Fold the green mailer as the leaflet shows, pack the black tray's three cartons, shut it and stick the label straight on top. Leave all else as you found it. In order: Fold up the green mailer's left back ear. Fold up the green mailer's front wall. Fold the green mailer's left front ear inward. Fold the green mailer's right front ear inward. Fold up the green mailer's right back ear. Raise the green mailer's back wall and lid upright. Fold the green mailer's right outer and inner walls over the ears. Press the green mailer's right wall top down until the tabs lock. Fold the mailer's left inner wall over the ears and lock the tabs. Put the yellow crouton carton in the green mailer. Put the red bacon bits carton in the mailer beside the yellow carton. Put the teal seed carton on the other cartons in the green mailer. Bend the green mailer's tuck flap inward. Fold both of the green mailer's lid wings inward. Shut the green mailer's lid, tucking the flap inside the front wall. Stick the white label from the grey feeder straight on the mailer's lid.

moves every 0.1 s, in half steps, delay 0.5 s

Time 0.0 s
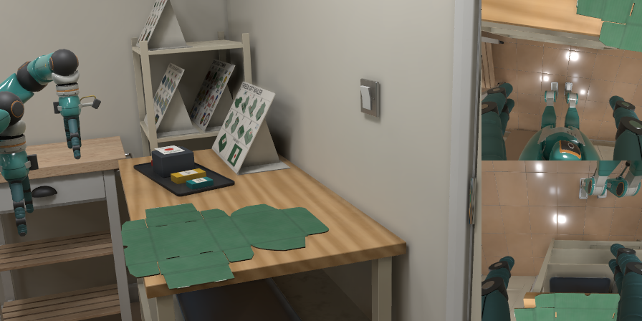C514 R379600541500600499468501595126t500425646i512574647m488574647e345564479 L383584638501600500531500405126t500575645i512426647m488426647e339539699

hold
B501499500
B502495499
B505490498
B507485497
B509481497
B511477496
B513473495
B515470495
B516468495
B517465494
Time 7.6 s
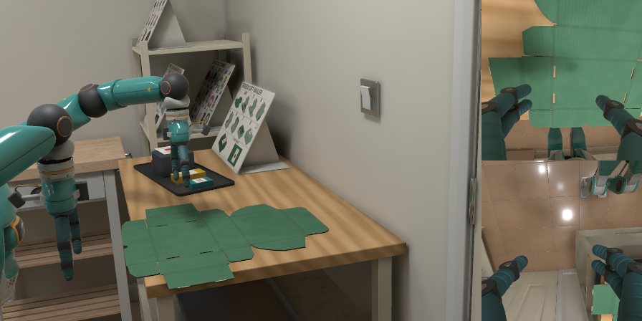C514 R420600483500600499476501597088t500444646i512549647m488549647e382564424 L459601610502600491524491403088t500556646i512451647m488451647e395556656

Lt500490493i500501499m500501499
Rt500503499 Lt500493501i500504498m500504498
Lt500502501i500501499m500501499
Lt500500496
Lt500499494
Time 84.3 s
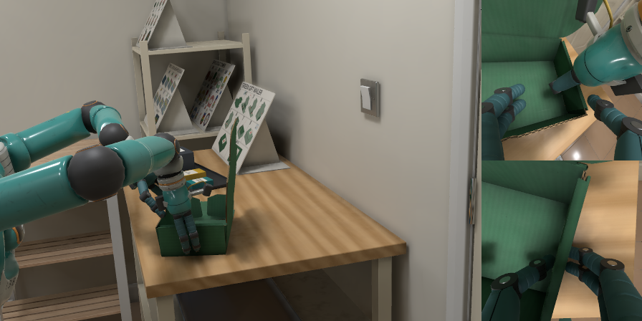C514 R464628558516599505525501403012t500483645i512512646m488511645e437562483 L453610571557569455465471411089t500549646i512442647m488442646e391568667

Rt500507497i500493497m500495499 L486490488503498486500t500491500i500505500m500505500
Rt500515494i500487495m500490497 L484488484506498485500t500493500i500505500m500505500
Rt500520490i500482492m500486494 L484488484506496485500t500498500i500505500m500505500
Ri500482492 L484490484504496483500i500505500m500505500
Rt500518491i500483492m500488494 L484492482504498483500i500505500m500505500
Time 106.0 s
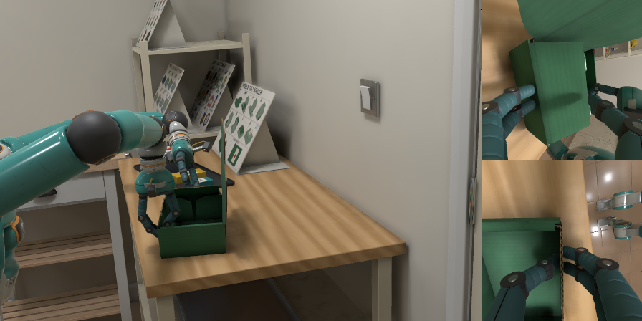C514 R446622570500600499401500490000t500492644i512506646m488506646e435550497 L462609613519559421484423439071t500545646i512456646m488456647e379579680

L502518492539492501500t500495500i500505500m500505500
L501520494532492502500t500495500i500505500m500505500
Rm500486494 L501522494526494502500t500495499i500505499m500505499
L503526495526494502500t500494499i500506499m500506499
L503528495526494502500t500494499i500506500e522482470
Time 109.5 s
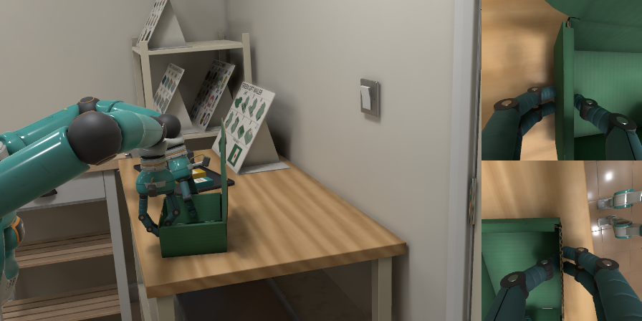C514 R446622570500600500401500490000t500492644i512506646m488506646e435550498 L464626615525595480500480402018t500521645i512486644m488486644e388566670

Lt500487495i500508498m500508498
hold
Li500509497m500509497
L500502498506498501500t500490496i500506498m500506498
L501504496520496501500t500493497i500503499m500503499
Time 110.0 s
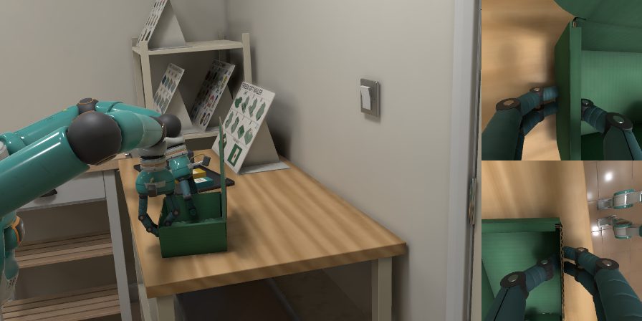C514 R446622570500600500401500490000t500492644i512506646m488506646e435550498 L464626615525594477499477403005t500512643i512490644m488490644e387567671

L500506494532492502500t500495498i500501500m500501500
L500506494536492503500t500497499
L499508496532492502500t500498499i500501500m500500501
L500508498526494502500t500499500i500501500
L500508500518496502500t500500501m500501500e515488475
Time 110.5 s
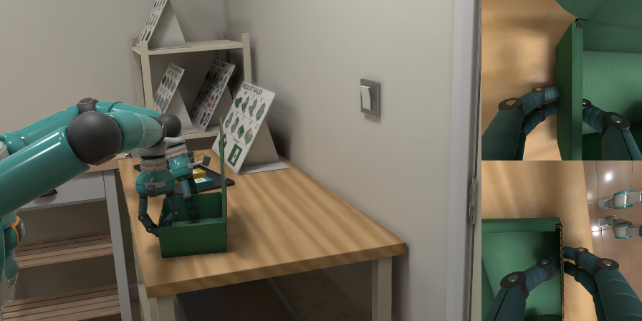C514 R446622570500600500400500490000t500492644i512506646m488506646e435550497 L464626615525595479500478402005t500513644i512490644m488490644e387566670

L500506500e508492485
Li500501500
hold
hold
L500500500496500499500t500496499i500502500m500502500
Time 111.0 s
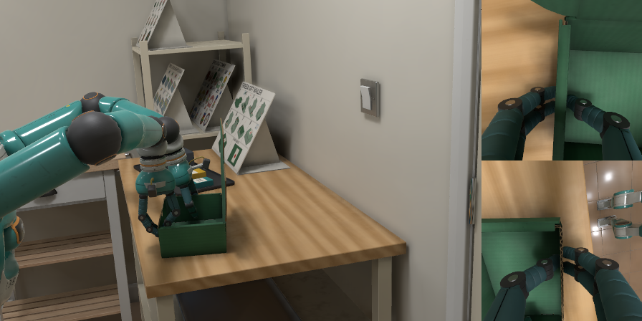C514 R446622570500600500400500490000t500492644i512506646m488506646e435550497 L464627615524597508507507400006t500513643i512489645m488489646e394561660

L500500502492502500500t500490496i500508498m500507498
L500498502488504499500t500483492i500513495m500513495
L499496504484504498500t500481490i500515493m500514493
L500496502480504499500t500480490m500514494
L501496504478504499500i500515494
L501496502478506499500i500514494
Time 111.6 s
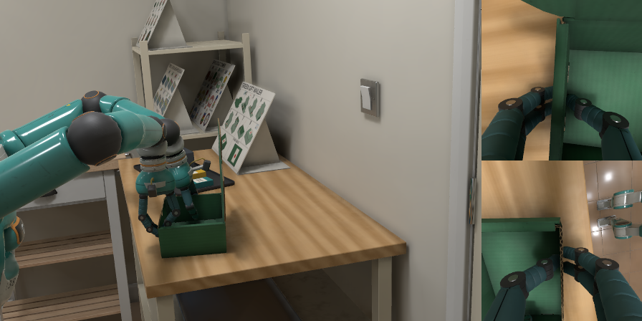C514 R446622570500600500400500490000t500492644i512506646m488506646e435550497 L464627615524597511507509401007t500513645i512489645m488489646e395560659

L501496504478506499500
L501496502478506499500
L500498502482504500500
L500498500490502500500
L500498500
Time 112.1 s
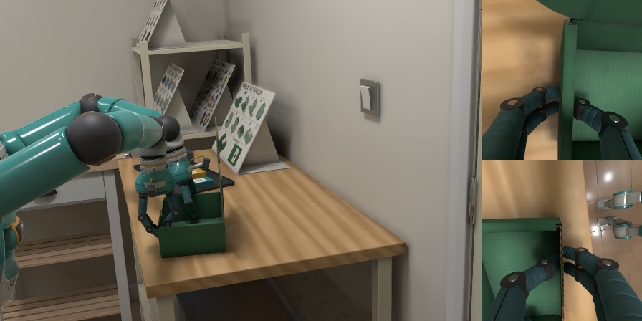C514 R446622570500600500401500490000t500492644i512506646m488506646e435550497 L464627615524597496504495400004t500512644i512491645m488491645e391563665

Lt500478488i500512495m500512495
hold
hold
hold
L500502498512498501500t500481490i500510496m500510496
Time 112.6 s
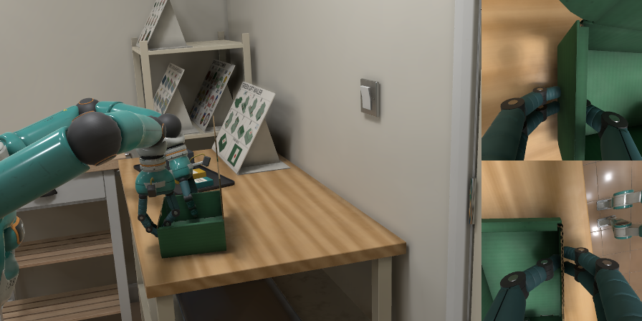C514 R446622570500600499401500490000t500492644i512507646m488506646e435550497 L464626615525594478499477403004t500513645i512492644m488492645e387567671

L499504496524494502500t500485493i500507498m500507498
L500506494530492503500t500488494i500505499m500504499
L499506496531492501500t500490495i500504499m500503499
L501506496529494501500t500492496i500503499m500503499e524478463
L500506498526494502500t500493497i500503499m500502499
L500506500516496502500t500494498
Lt500495498m500502499
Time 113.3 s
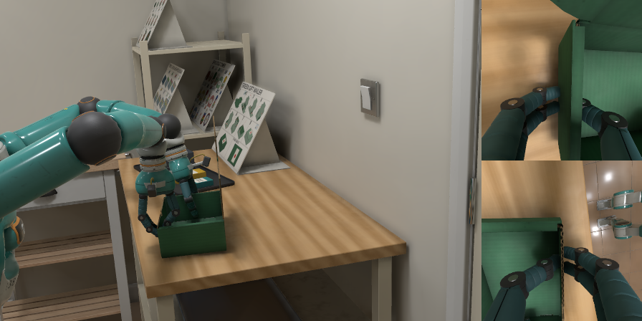C514 R446622570500600499400500490000t500492644i512507646m488506646e435550497 L464627615525596487502486401004t500513645i512491645m488491645e389565668

Lt500496499
Li500503499m500502500
R500500500 Lm500501500
hold
hold
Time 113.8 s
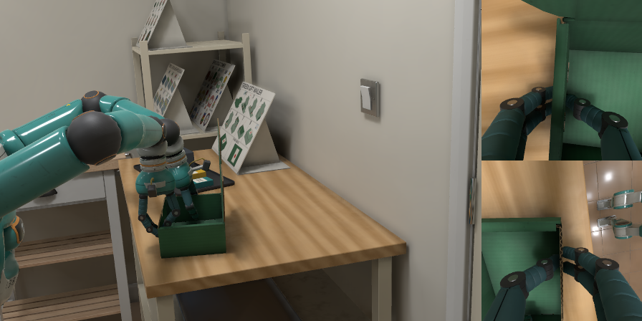C514 R446622570500600500400500490000t500492644i512506646m488506646e435550497 L464627614524596511507510401005t500512644i512490646m488490646e395560659

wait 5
Rt500519490i500483492m500486493 L500502502
Rt500509496i500492497m500493497 L500486502t500498500i500501500m500501500
Rt500499500i500501500m500500501 L500470502t500500499i500499500m500499500
Rt500498500i500501500m500502500 L502474500t500501500i500499500m500498500
Rt500497500i500502500m500503500 L500490500t500503500i500497500m500497500
Rt500497500i500503500m500504500 Lt500504500i500496500m500496500
Rt500491500i500509500m500510500 Lt500509500i500491500m500490500
Rt500490500i500511500m500511500 Li500491500
R500498500i500509500m500509500 L500498500
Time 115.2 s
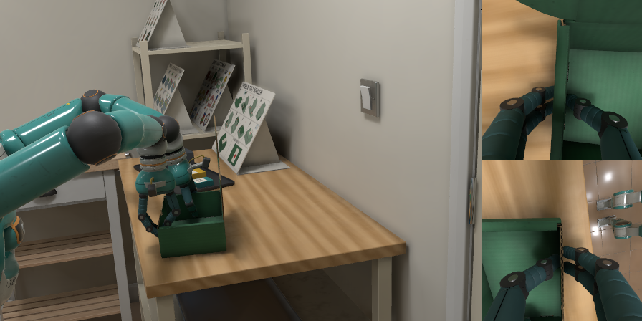C514 R446622570500600500401500490000t500491645i512507647m488506646e435550497 L464624615524597512507510401007t500513645i512489646m488489647e395559659

R500488500e503502497 L500486500m500497500e501502502
R500470500500500498500i500503500e503496495 L500468500500500498500i500498500e499496504
R500454500e500484494 L500454500e498486501
R498448500500500498500m500501500e497478495 L500446498500500498500e496480499
R498448500e495472497 L500446500e495474497
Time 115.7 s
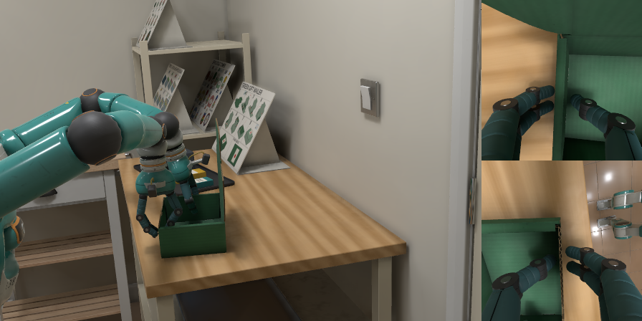C514 R446622570500600499401500490016t500482645i512515646m488516646e435550497 L464623615524597511507510401024t500522645i512481646m488480647e395558659

R500450500e490466500 L500450500500500498500e492466492
R500452500e487462501 L500454500e490460489
R500458500500500498500e485464500 L498456500e489462487
R499460498e483466502 L498458500e487464486
R500458498e479464503 L500458500e486462482
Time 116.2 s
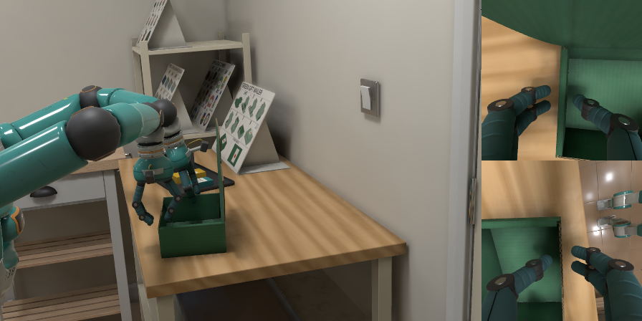C514 R446614570501600500401501490025t500478645i512521647m488520647e435547496 L464615615525596512508510401029t500524645i512477646m488477647e394556659

R500466500500500502500e478470507 L500468500e484468480
R500480500e477480509 L502482500500500502500e485478476
R502500500499500504500e479496509 L502502500499500504500e488492474
R502512500499500504500e492510506 L502516500e496506484
hold
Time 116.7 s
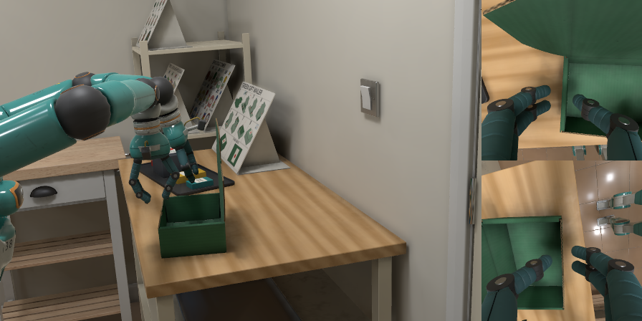C514 R446599570503600500401503490026t500478645i512521647m488521647e431537496 L464599614526596512508510401029t500524645i512477646m488477647e391545656

hold
L502488500500500498500
hold
R499480496502488499500t500495501i500505500m500505500 L493498513498488500500t500508500i500492500m500492500
R502446490505460497500 L484500539494462500500t500517500i500484500m500483500
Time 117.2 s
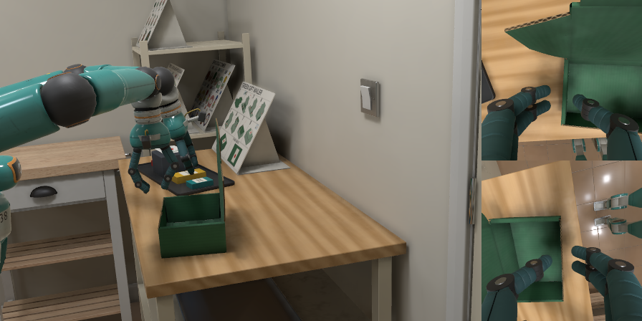C514 R446595570500600500401500490026t500478645i512521647m488521647e425533498 L464595614524596511508510401029t500524645i512477646m488477647e388541650

R502428474508438494500 L477502560489442501500t500523500i500477500m500477500
R503442445511432490500t500498500 L475502566489436503500t500526500i500474500m500474500
R507466421509432490500 L476502564489436503500t500525500i500475500m500473500
R512480410507432489500 L476502564491436502500t500524500i500474499m500475499
R511490406505432487500 L475504566494434500500t500515500i500482499m500483499
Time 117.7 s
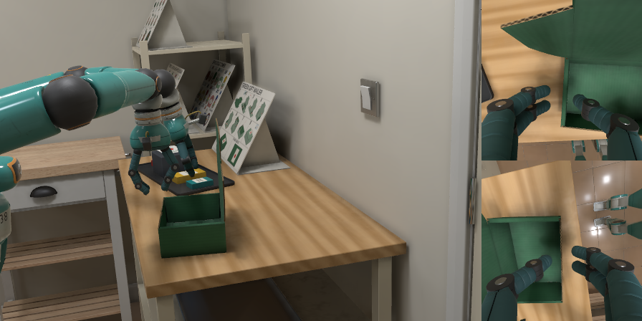C514 R446596570500600499401500489026t500478645i512521647m488521647e426533497 L464597615523597512509510401030t500524645i512477646m488477647e388541651

R511494406505434487500 L475504566494434500500m500491499
R511496406506432485500 L475502566496434501500t500505500i500497500
R509498405504432483500 L475502566496436501500
R508500403502432482500e448506411 L475504566498436501500t500502499
R505500404502434482500 L475504566500434502500
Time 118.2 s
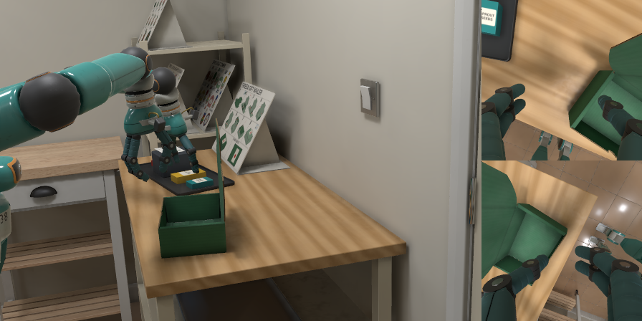C514 R448582554505599510427510432036t500473646i512526647m488526647e423531477 L457598633514598513564501423108t500563646i512438647m488438647e382542660

R503500406501434480500 L476504564500434502500
R499498405501434478500 L475502566500436500500
R493500405500434477500 L475504566502436500500
R486500408500434475500 L475504566504434501500t500500501
R480500408498434475500 L479502552503446503500
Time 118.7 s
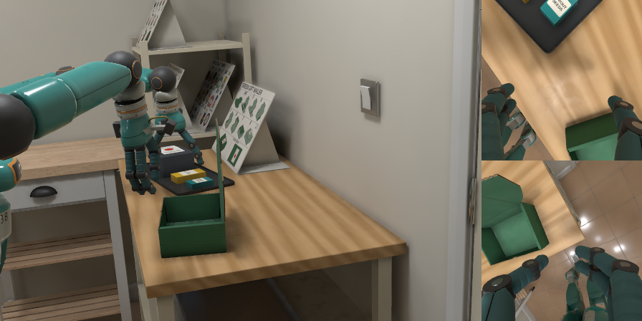C514 R451581528510598519484521404036t500473646i512526647m488526647e412534451 L450599651505599514597499474126t500573646i512428647m488429646e376543667

R469500410499434473500 L489500526502474500500
R460500414499434471500 L499500506502494500500
R455498417497436470500
R461500435496448476500
R481500468497474487500
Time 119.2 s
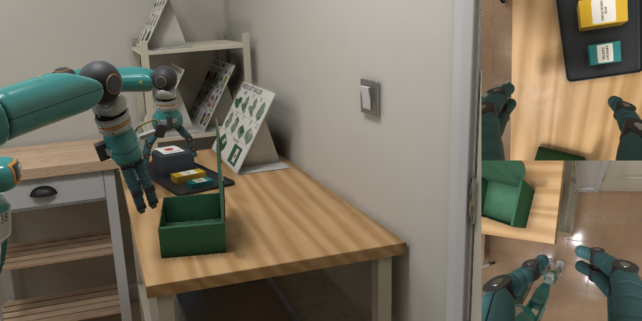C514 R450582503515595529546519413036t500473646i512526647m488526647e392535431 L443600669495599514593500535126t500573645i512428647m488429646e371543671

hold
R502500500
hold
hold
hold
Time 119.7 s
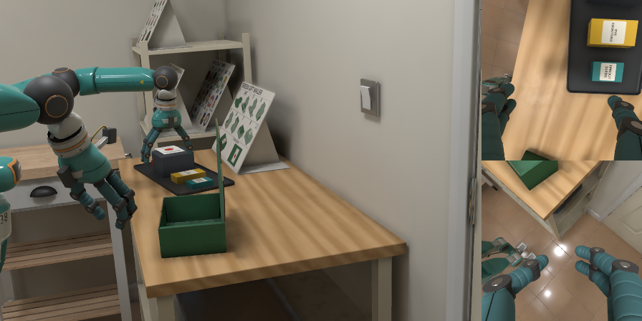C514 R439581481519591538588501453036t500473646i512526647m488526647e364529421 L442601672493599514589500546126t500573646i512428647m488429646e371544671

R500498500 L500498500
hold
hold
hold
B501501500
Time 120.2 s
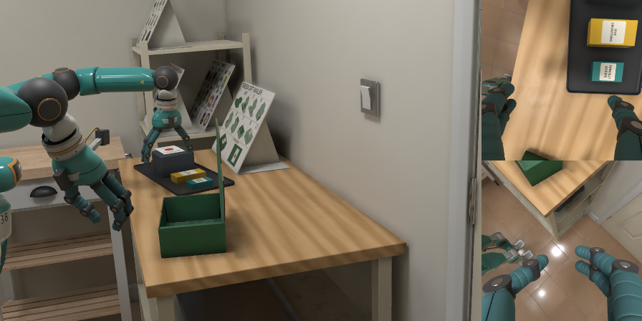C514 R439581480519590538590499456036t500473646i512526647m488526647e363529421 L442601672493599514589500546126t500573646i512428647m488429646e371544671

B503506500
R500500500 B507512501
B512519501
B515525502
B518530502
B519532502
B520534502
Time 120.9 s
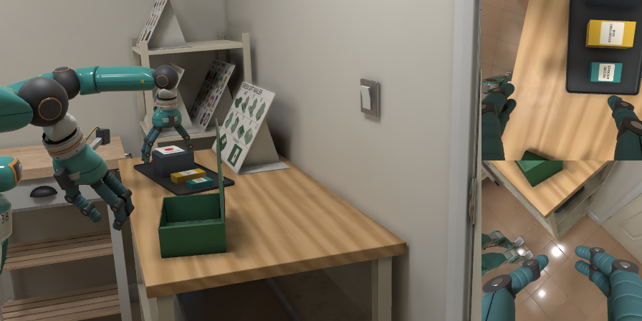C514 R439581481519590538590499456036t500473646i512526647m488526647e363529422 L442600673493599515589500546126t500573646i512428647m488429646e371543672

B521534502
B520532502
B518529502
B515526502
B512521501
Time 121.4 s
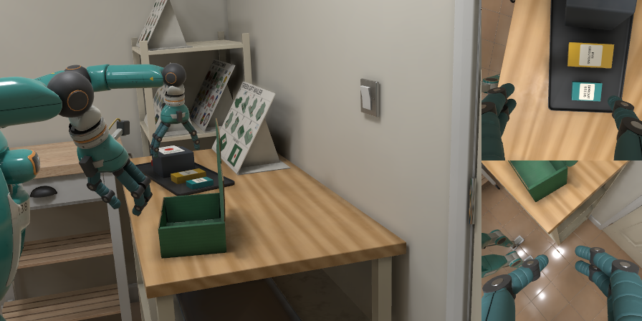C514 R444581497519591538590499456036t500473646i512526647m488526647e369529437 L446600689493599514588500547126t500573646i512428647m488429646e375543688

B509514501
B505507501
hold
hold
hold
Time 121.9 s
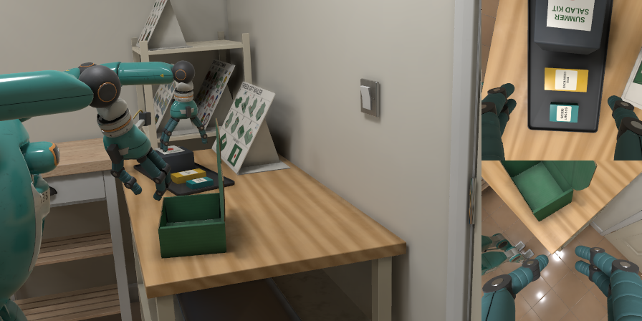C514 R451581517519591538590499457036t500473646i512526647m488526647e375529457 L451601710492599514588500548126t500573646i512428647m488429646e380543707

hold
hold
hold
hold
hold
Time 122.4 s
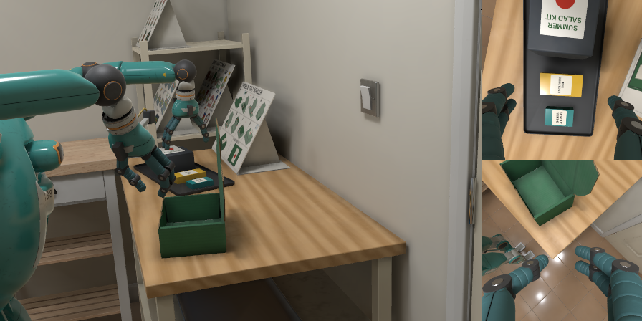C514 R452581522519591538590499457036t500473646i512526647m488526647e377529461 L452600714492599514588500548126t500573646i512428647m488429646e381543712

L499534498t500498501i500502501m500502501
L499570498500502500500t500494502i500505502m500505502
L501586498t500499500i500501500m500502500
L500582500t500496501i500504501m500504501
L500572500t500491502i500507502m500507502
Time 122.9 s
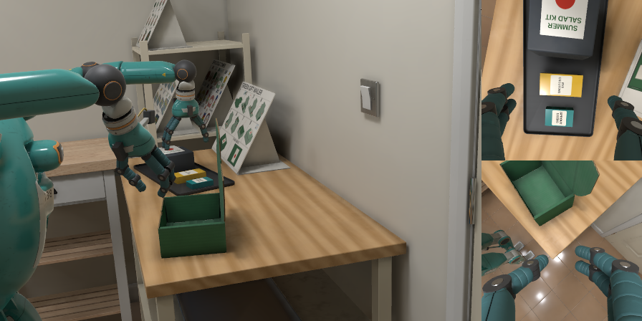C514 R452581522519591538590499457036t500473646i512526647m488526647e377529461 L452600714492599514588500548126t500573646i512428647m488429646e381543712

L500560500t500502499i500498499m500498499
L500544500
L500532500
L500516500i500498499
Lm500499500
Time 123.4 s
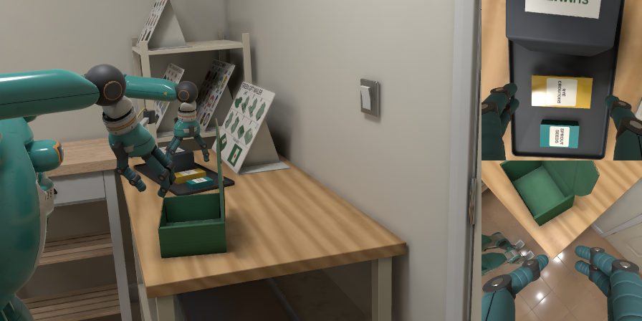C514 R452581522519591538590499457036t500473646i512526647m488526647e377529461 L452619714492599514588500547118t500568647i512432648m488433648e382551712

hold
Lt500495500i500504500m500505500
Li500505500m500505500
Lm500505500
Lt500497500i500504500m500504500
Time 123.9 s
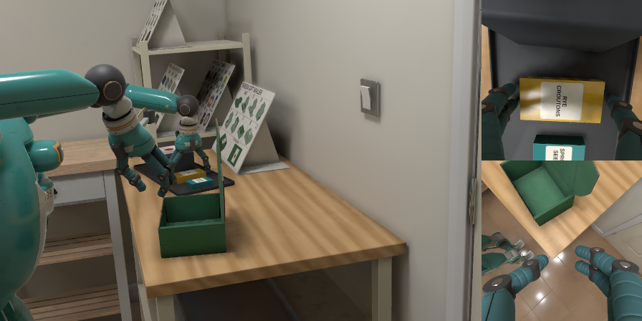C514 R452581522519591538590499457036t500473646i512526647m488526647e377529461 L452628714493599514588500547124t500571646i512430647m488430647e383556712

Li500504500m500505500
Lt500498500i500504500m500504500
Lt500497500i500504500m500504500
Lt500497499i500504500m500505500
Lt500497499i500504500
Lt500500499i500504500m500501500
Lt500502500i500505500m500499500
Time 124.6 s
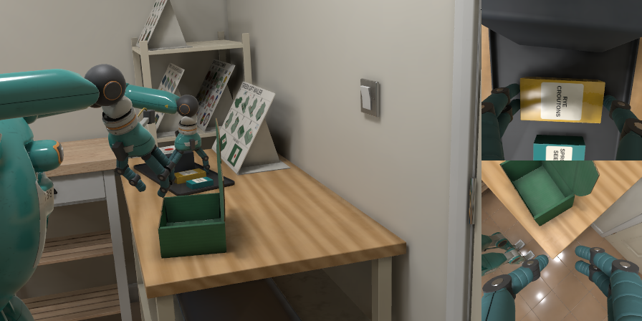C514 R452581522519591538590499457036t500473646i512526647m488526647e377529461 L452628714493599514588500547110t500565646i512437647m488438647e382556712

Lt500495501i500502500m500504500
Lt500486502i500506501m500510501
Lt500478502i500512501m500515501
Li500514501m500515501
Lt500480501i500516501m500517501
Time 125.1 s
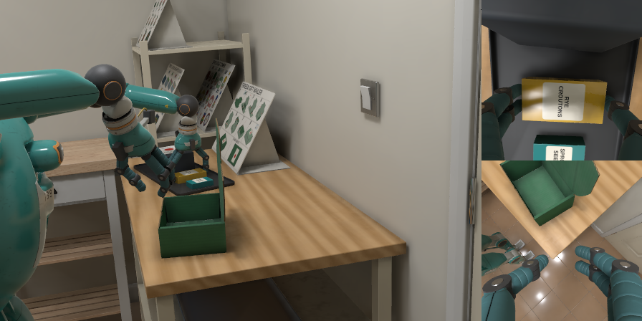C514 R452581522519591538590499457036t500473646i512526647m488526647e377529461 L452628714493599514588500547103t500563645i512443647m488442647e382556712

hold
hold
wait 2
L500502500
hold
hold
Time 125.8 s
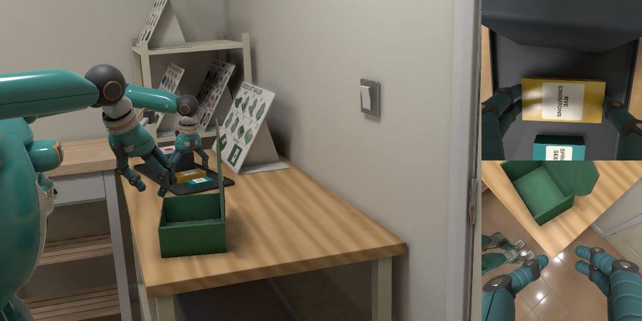C514 R452581522519591538590499457036t500473646i512526647m488526647e377529461 L452628714493599514588500547098t500559646i512444647m488444647e382556712

L500480500
L500452500
L502424501
L501410498
L501404496498504499500
L502412486498510501500
L504446439496528501500
L505482388494548500500
L504500369494556500500
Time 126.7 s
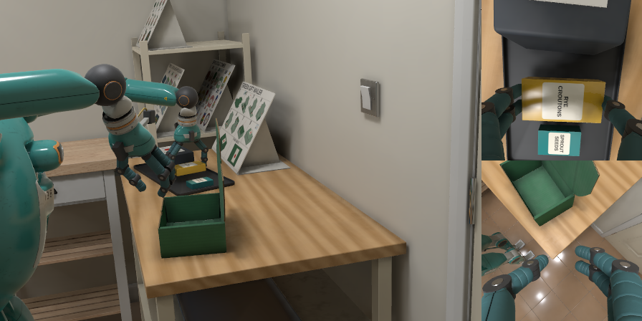C514 R452581522519591538590499457036t500473646i512526647m488526647e377529461 L452619714493599514588500547098t500559646i512444647m488444647e382552713

L506502371494558500500e525494476
L505502373494558500500e531494469
L504500375496556501500e536498464
L505504373496558501500
L505502373496558499500
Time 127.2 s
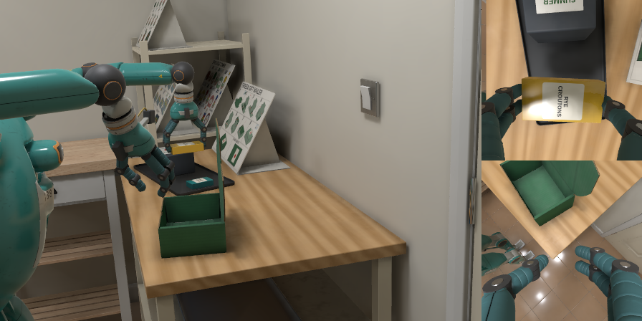C514 R452581522519591538590499457036t500473646i512526647m488526647e377529461 L452601704495599513595501533098t500559646i512444647m488444647e382544711

L504498375497556497500
L504500375497558497500
L505502373499558498500
L505502373499558498500
L504502375501556498500
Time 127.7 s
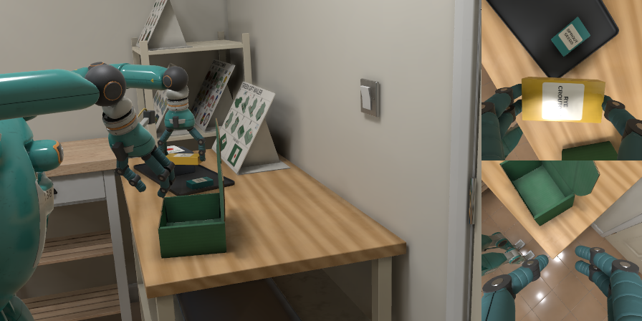C514 R452581522519591538590499457036t500473646i512526647m488526647e377529461 L454602665501600510596502473098t500559646i512444647m488444647e391544703

L506500375501556496500
L506500375502558494500
L505500373502558494500
L505500373502556494500
L504500383502552494500
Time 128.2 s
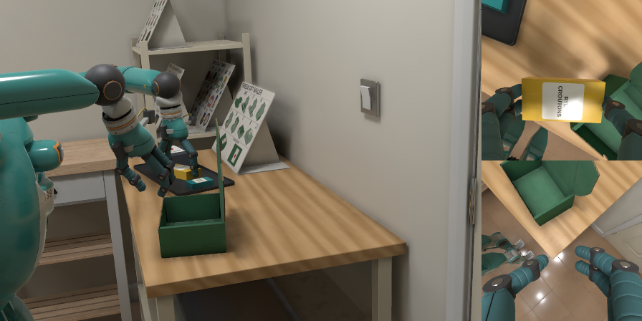C514 R452581522519591538590499457036t500473646i512526647m488526647e377529461 L455602631507600506568499427098t500559646i512444647m488444647e402545686

L503500428501534496500
L502500478
hold
hold
L500500500
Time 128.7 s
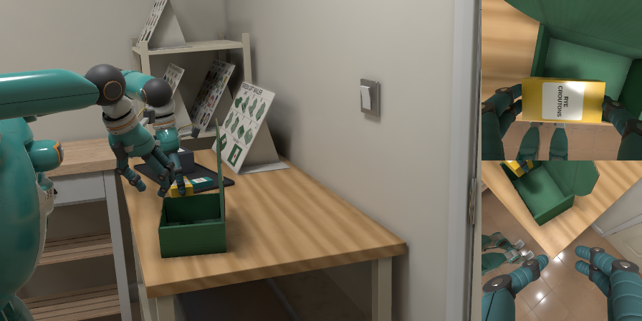C514 R452581522519591538590499457036t500473646i512526647m488526647e377529461 L456602600513599503526499403098t500559646i512444647m488444647e410545660

hold
L501514496
L502540494
L500566494
L499584496
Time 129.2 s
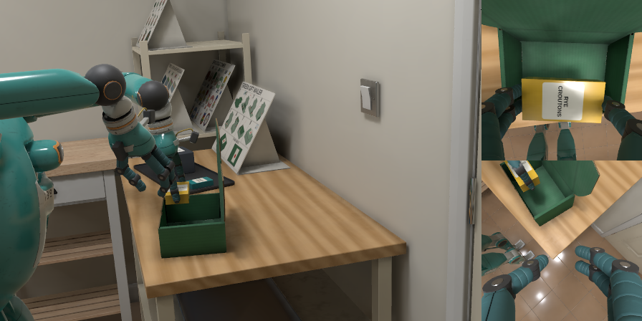C514 R452581522519591538590499457036t500473646i512526647m488526647e377529461 L457602587515599501506500400098t500559646i512444647m488444647e411546653

L501584498
L500570500
L500552500
L500534500
L500520500t500491501i500508501m500509501
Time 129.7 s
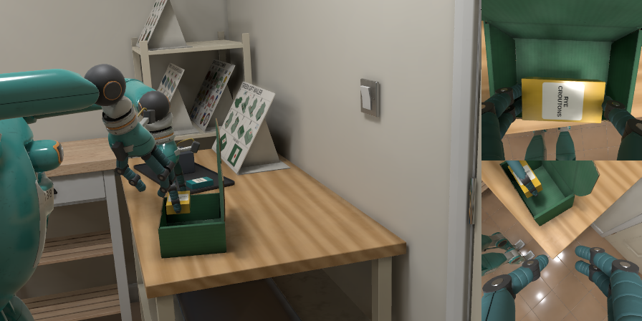C514 R452581522519591538590499457036t500473646i512526647m488526647e377529461 L457610586515599501506500400098t500559646i512444647m488444647e412550652

Lt500499500i500500501m500500501
Lt500501500i500498500m500498500
Lt500502500i500498500m500498500
Lt500503500i500497500m500497500
Lt500505500i500494500m500494500
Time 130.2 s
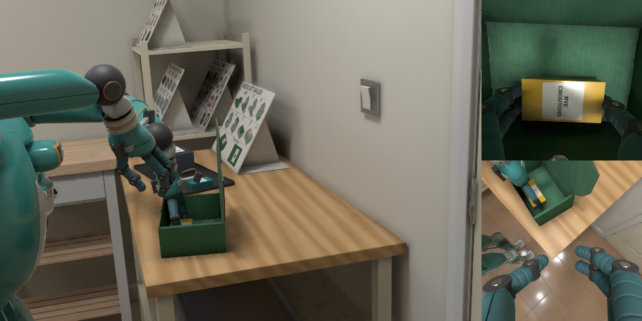C514 R452581522519591538590499457036t500473646i512526647m488526647e377529461 L457627586515599501506500400098t500559646i512444647m488444647e412559651

Li500495500
Lt500502500
hold
Lt500499500
hold
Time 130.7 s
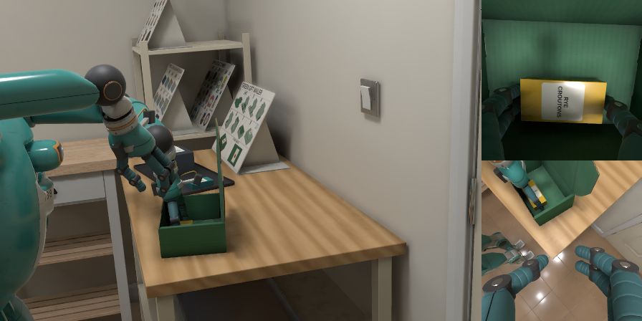C514 R452581522519591538590499457036t500473646i512526647m488526647e377529461 L457628586515599501506500400105t500563646i512440647m488441647e412560650

hold
L500472500
L500438500
L500402500
L498386506t500499500
L494410531500504500500m500501500
L489454565501508498500
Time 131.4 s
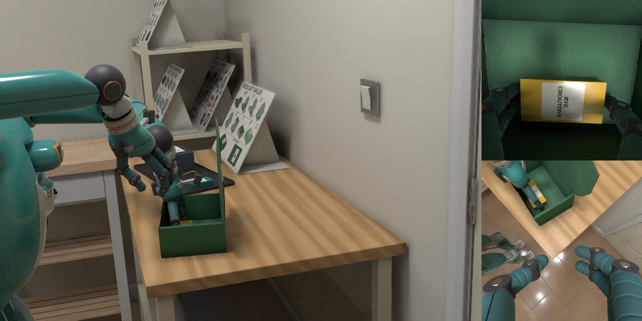C514 R452581522519591538590499457036t500473646i512526647m488526647e377529461 L457628586515599501506500400113t500566645i512436647m488436647e412560651

L482482599499512498500
L478492620497514497500
L477494626497514497500
L475494626499514498500
L475494624499514498500
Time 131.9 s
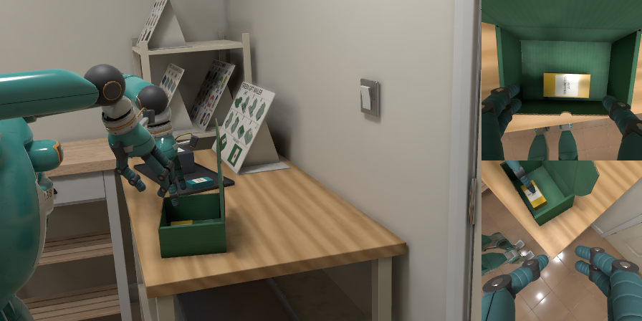C514 R452581522519590538590499457036t500473646i512526647m488526647e377529461 L456605588516599501505500400112t500565645i512436647m488436647e411547655

L475496624498514499500
L473496623499514498500e422496599
L469496622499514498500e411494592
L466498621499514498500e405498582
L464496621497514495500e397496574
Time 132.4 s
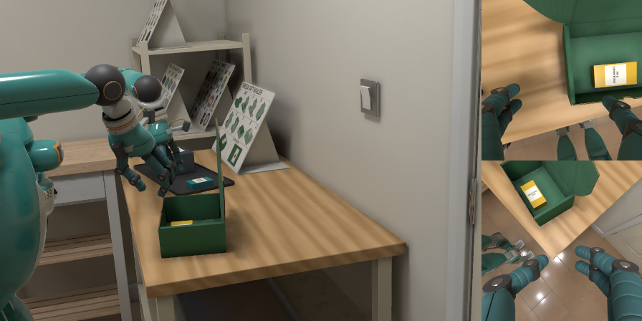C514 R452581522519590538590499457036t500473646i512526647m488526647e377529461 L451602619520598496492498400111t500565646i512436647m488437647e402545687

L462502618499512496500
L460500618499512496500
L458498619499514496500
L454500618499514496500
L452500618499514496500
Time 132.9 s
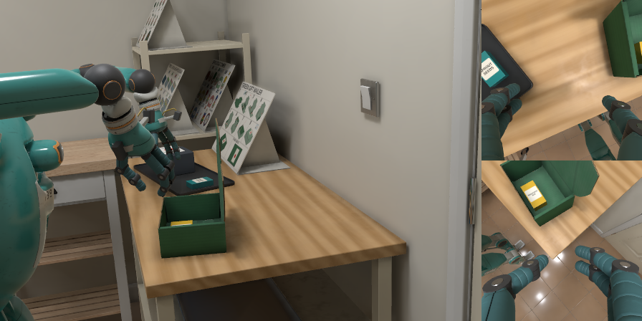C514 R452581522519590538590499457036t500473646i512526647m488526647e377529461 L443600653523597492479496402111t500565646i512436647m488437647e379545714

L450502617499514496500
L451502615497514495500
L449502613497514495500
L447502614500514494500
L445502614500514494500
